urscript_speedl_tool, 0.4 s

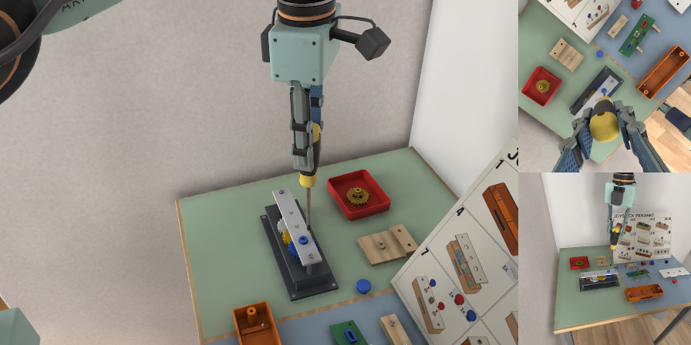R 39 377 498, 0 100 1, -34 1 -94, 31. Base. Camera 652, -5 64 77, 100 7 0

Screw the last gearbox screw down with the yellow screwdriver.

speedl(in_tool([0.021, 0.031, -0.002, 0.01, 0.00, -0.54]), a=5)
rq_move(209)
set_base([0.000, 0.000, 0.000])
